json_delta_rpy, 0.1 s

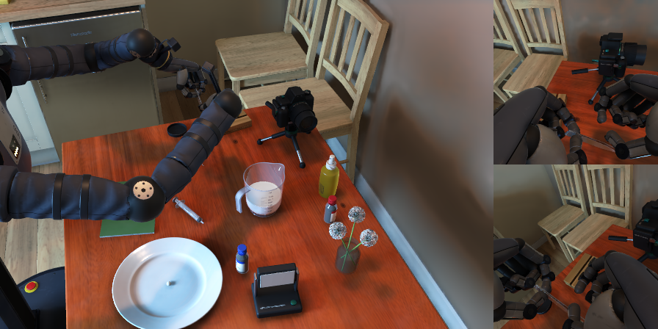R 609 110 992, -49 62 -61, 84 53 -13, 5, tips 17 32 106, 18 62 108, 7 43 74, -10 40 66, -22 39 60. L 591 139 1002, 20 -41 -89, -81 -58 9, 0, tips 17 -37 106, 19 -51 108, 7 -44 69, -10 -41 62, -21 -40 55. Base. Camera 407 -983 1782, 20 71 -68, 96 -28 -1

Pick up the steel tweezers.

{"right": {"position": {"x": 2.7, "y": -3.9, "z": 3.7}}}
